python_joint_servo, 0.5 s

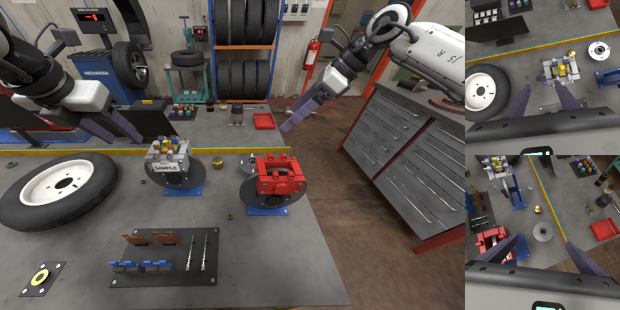R joints 97 43 -77 76 -75 82 -28, 596 -184 1119, 23 44 -87, 89 -46 0, 128. L joints 95 63 -67 117 -95 98 50, 476 282 1124, 42 -1 -91, -4 -100 0, 65. Torso joints 392. Base. Head 0 43. Camera 153 0 1366, 73 0 -68, 0 -100 0
right.servo_j([1.689, 0.751, -1.346, 1.322, -1.312, 1.426, -0.493])
right.gripper.move(0.128)
left.servo_j([1.660, 1.097, -1.175, 2.051, -1.663, 1.707, 0.880])
left.gripper.move(0.065)
torso.move(0.392)
base.move(0.000, 0.000, 0.000)
head.move(-0.001, 0.749)

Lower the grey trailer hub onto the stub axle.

right.servo_j([1.493, 0.734, -1.385, 1.294, -1.390, 1.233, -0.582])
right.gripper.move(0.033)
left.servo_j([1.573, 1.047, -1.173, 2.191, -1.669, 1.565, 0.745])
left.gripper.move(0.026)
